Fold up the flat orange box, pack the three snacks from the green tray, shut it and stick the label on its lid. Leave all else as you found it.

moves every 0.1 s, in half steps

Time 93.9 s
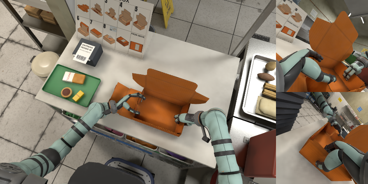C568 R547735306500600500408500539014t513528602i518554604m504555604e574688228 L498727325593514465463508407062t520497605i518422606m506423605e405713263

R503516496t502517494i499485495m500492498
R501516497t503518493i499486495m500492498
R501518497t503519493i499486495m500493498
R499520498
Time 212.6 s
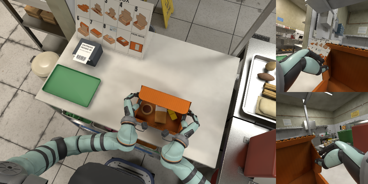C568 R548707309500543590594469515000t518531604i523547607m504539604e572696209 L497707328559543568562531427000t518464604i519449607m504457605e413709274

R485548485521496480500t498513495m500498499e438556442 L500546482530506500500e483510480
R486544487521496480500e418560434 L499544485530504500500t493488495e491520448
R487538489523496479500e377566429 L496538484529502499500e508530403
R488540486517498480500e347562431 L496538484525504500500e522528373
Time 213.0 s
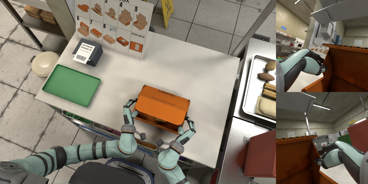C568 R547715306505524597588454507000t519530604i525547607m504537603e552709195 L495715325559526577562546437000t517464604i519448607m504458604e413714261

R492530489e395534458 L498528488513504504500e518514414
R495516494e465508484 Lt493489495i497520493m500501500e506504472
hold
hold
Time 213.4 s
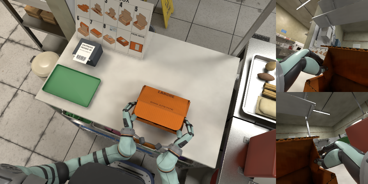C568 R546719304506521598586449505000t519530604i525547607m504537603e539714190 L495718323559521578562551440000t515465604i516450607m503457605e415716250

Lt495488495i502519493m500502499
Lt495489496i503518494
Rt496512496i492484493m500501500 Lt493491497i500517494m500500499
R495502503t496511497i492484494 L504498500t490492497i495515495m500501499
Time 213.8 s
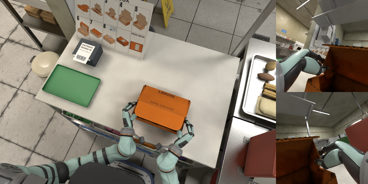C568 R547719304507520598586450505000t519530604i525547607m504537603e539714190 L494719324558522578562550440000t519466604i522450607m503459604e415716250

R496504502t496510497i492485494m500501501 Lt491492497i496514495
R501504502t496509497i493486494 L502498499t493493497
Rt497508498i496488495 L500498500m500499500
R502502499t497507498m500501500
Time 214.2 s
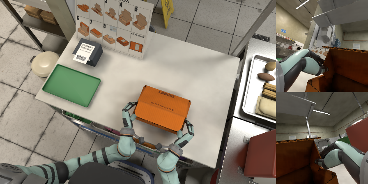C568 R547719305506521598586449506000t517530604i518545606m504538604e539714190 L494719323559522578561551439000t515467605i518451607m503459604e415716250

Ri499490496 L501500502t495493497m500499500
Rt496507498
hold
Li499511496
Rt497505498i500492497 L500498500
Rt499502499i500497499
Rt500499500i500501500
Rt500499500m500502500
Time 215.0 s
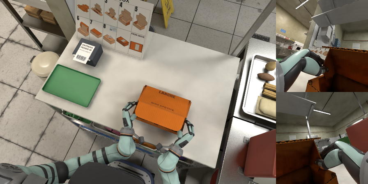C568 R547719304505521598586449506001t517529604i517546606m504539603e539714189 L494719324559522578561551439000t515468604i518452607m503458604e415716250

R500502500t500498500i500502500m500503500
Rt499498500i500502500m500503500
Rt499495500i499506499m500507500
Rt498492500i500510499m500513501
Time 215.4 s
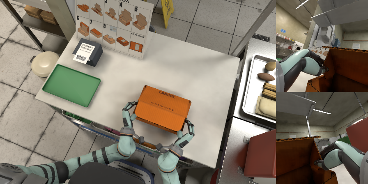C568 R547719304505522597586449507007t517526604i517549606m504543603e540714189 L494719324559522578561551439000t515468604i518452607m503458604e414716250

Rt497494500i500508500m500512502
Rt497498500i501505500m500509502
hold
hold
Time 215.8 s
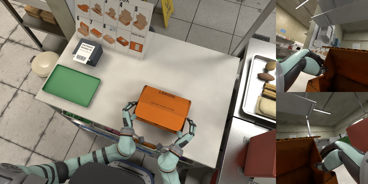C568 R547719304505522597586449507023t513521604i518557605m504556605e540714189 L494719324559522577561551439000t515468604i518452607m503458604e414716250

hold
R498496492m499500500
R498492483
R499488471
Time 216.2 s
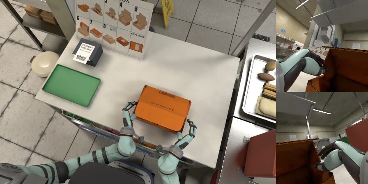C568 R547719302505522597586449507023t513522604i518557605m503556605e540713188 L494719324559522577561551439000t515468604i518452607m503458604e414716250

R500486462499500498500
R514486461498496492500
R529486465494492485500t499503500 L497498499
R547484469492490477500t498508499
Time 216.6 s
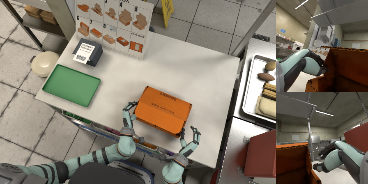C568 R551716294503525597581443512025t513519605i518557605m503556605e544710179 L494719324559522577561551439000t516469605i518454606m503458604e415716250

R554484474490486472500 Lt494490497
R543484487488484468500
R524482499488486468500t500500499
R507480510488486468500t500499500 Lt494491497i499509497
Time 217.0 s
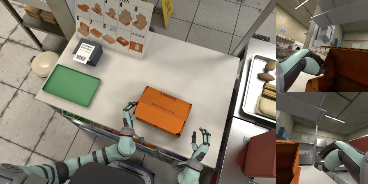C568 R559713292500534594564427526022t513523604i518557605m503556605e558702175 L495719323559522577561551439000t515468605i518453606m503458604e414716250

R497476515488484468500t500499500
R493474517489484470500
R493476517487486471500
R494476519486486469500
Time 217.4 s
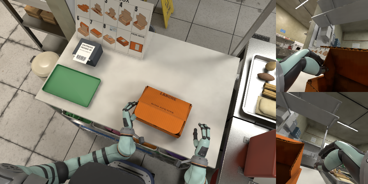C568 R558709295498543590542418540022t513522604i518557605m503556605e567696177 L494719324559522577561551439000t515468605i518453607m503458604e414716250

R493476517488484468500
R493476517488484468500e547460521
R491476518487484471500e547456525
R491476518487484471500e545456526
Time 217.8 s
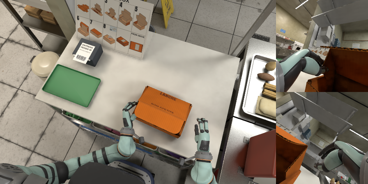C568 R557705299499552585516416551022t513522604i518557605m503556605e577688182 L494719324559522577561551439000t515468605i518453607m503458604e414716250

R491476518487484471500e543454527
R485472519482490478500e544448536
R476472519474498489500
R468474517467502497500
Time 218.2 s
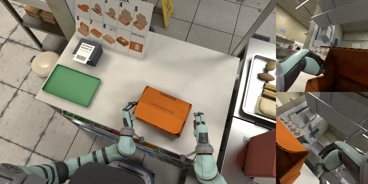C568 R554700303502565576502424565022t513522604i518557605m503556605e586677190 L494719324559522577561551439000t515468605i518453607m503458604e414716250

R466474518462504502500
R465474519462504502500
R464474517462506502500
R464472517461506502500i500499500
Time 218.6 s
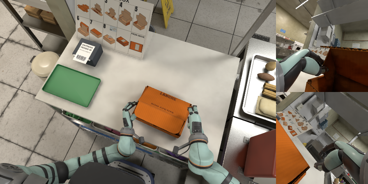C568 R547696307504583555506444583022t513522604i518557605m503556605e592667205 L494719324559522577561551439000t515468605i518453607m503458604e414716250

R464474517463504503500e505462579
R476484510476502501500
R489492501
hold
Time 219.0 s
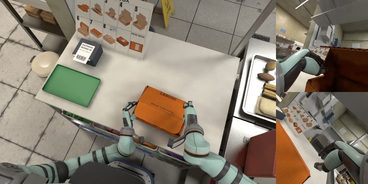C568 R543693308505590543508457590022t513522604i518556605m503556605e593662216 L494719324559522577561551439000t515468605i518453607m503458604e414716250

hold
R461498507488508504500t500498500i500503500m500503500
R423498513474514507500t500492500i500508500m500508500
R409498516469514505500t500487500i500513500m500513500
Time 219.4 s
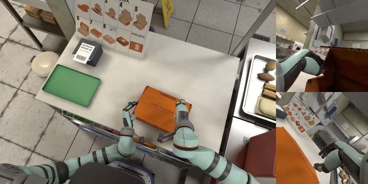C568 R533694309504595531515468594031t513517604i518561605m503561606e589666226 L495719324559522577561551439000t515468605i518453607m503458604e414716250

R409498516471514504500t500488500i500512500m500512500e438518611
R412496512471516504500t500492500e429508607
R418498511472516503500e427504594
R437510508479510504500e443506564
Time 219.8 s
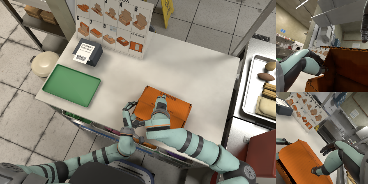C568 R515695312503599510526489596051t513508604i518571605m503571605e574668249 L494719324559522577561551439000t515468605i518453607m503458604e414716250

R464524505486506503500
R485532501492504502500
R496534500
R499528498
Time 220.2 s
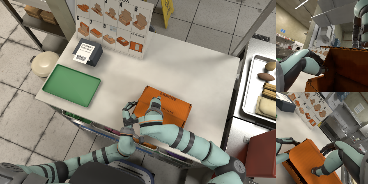C568 R511702312502600505529495596051t513507604i518571605m503571605e569672252 L494719324559522577561551439000t515468605i518453607m503458604e414716250

R499518498502498499500
R499508498
R499502498502500499500
hold
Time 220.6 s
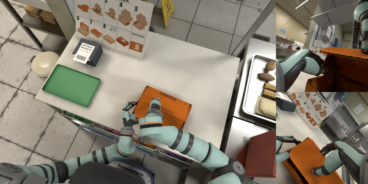C568 R511704313502600506528493596052t513507604i518572605m503571605e569673251 L494719324559522577561551439000t515468605i518453607m503458604e414716250

hold
Rt500499500 Lt496494498i500507498
Lt499498499i500502499
Rm501501500 Lt500501500i500499500
Lt500501500m500498500
Lt499502500i500498500m500497500
Lt499502500i500497500m500496500
Lt499505499i500493499m500494500
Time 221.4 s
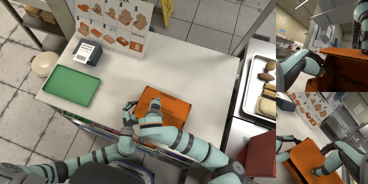C568 R511704313502600506528493596052t513507604i518572605m504572605e569673251 L494719324559522577561551439007t515471605i518450607m503454603e414716250

Lt498508499i500489498m500490501
Lt498506500i500493499m500491502
Li500497500m500493501
Li500501500m500497501
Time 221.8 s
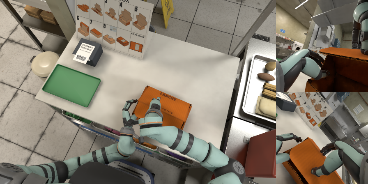C568 R511704313502600506528493596052t513507604i518572605m504572605e569673251 L494719324559522577560551439022t513478605i518442605m503444605e414716250

L494496492
L488492486m500499500
L482490478
L474488473501502502500
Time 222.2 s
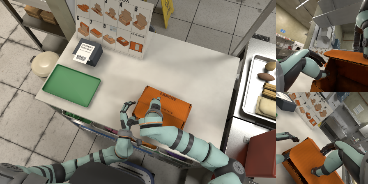C568 R512704313502600506528493596053t513507604i518572605m504572605e569673251 L491718320559523577560551439022t513478605i518443605m503443605e412716248

L468486478503504505500
L461486491506506511500
Rt501500501 L454486506508510520500
L448488518511514526500
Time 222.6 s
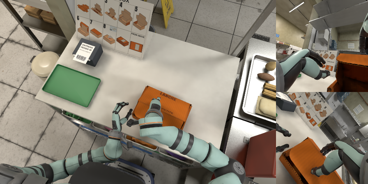C568 R512704312502600506528493596053t513507605i518572605m504572605e569673251 L483715320562527574549560437022t513478605i518443605m503443605e400716248

L453488522509514529500
Rt500499500 L464486521505512531500
Rt500504500i500497500m500498500 L482486521501510531500e459484537
Rt500506500i500495500 L497486520497506533500e479486538
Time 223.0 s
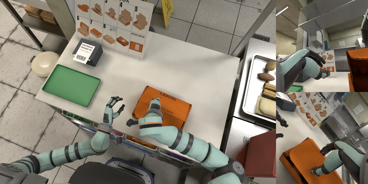C568 R511704313502600506528493596051t513507605i518571605m504571605e569673251 L476714325560540569528571435022t513478605i518443605m503443605e387712255

L503488519495504534500
Rm500498500 L505486518495506534500
Rt500505499i500496499m500498499 L505488518494506532500
Rt500504499i500496500 L504486521494504532500
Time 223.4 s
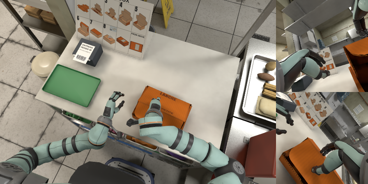C568 R511704313502600506528493596046t513511605i518569605m504569605e569673251 L477712329550557565507573432022t513478605i518443605m503443605e385710263

Ri500496500m500498500 L506486520493504535500
Rt500501500m500498500 L505488518493506535500
L505488518493506535500e506484546
Rt500499500i500498500 L505488518493504535500e512482548
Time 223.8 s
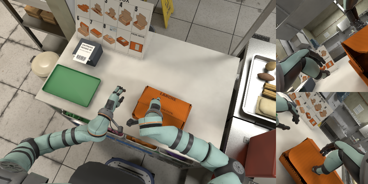C568 R511704313502600506528493596044t513511605i518568605m504568605e569673251 L478711334535571561485568428022t513478605i518443605m503443605e386707272

L505486518495504534500
Rt500499500 L504486516494506532500
L502492508497504520500
Rt500499500 L501496502499500507500
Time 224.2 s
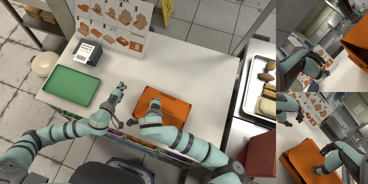C568 R511704313502600506528493596045t513511605i518568605m504567605e569673251 L478709337523578558471562427022t513478605i518443605m503443605e389704279

Ri500499500
hold
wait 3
L502498499
hold
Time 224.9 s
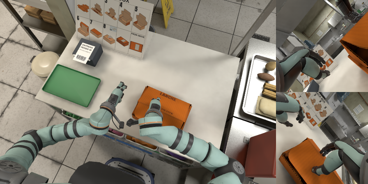C568 R511704313502600506528493596045t513510604i518568605m504567605e569673251 L478709337522579558471562427022t513478605i518443605m503443605e390704279

hold
hold
L509496509492512506500t500505499i500495500m500495500
L520494521484524513500t500511499i500489500m500489500
L525496526481528515500t500516499i500485500m500485500
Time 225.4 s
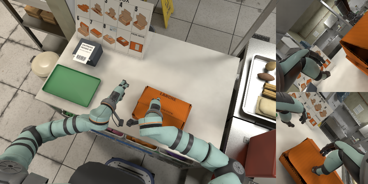C568 R511704312502600506528493596045t513510604i518568605m504567605e569673251 L481709339523583551462556427031t513482604i518438605m503438605e389700285

L525496526481528515500t500518500i500483500m500483500
L525494526481528515500t500518500i500482500m500482500
L525492526479528516500t500518499i500483499m500482500
L524494524480528517500
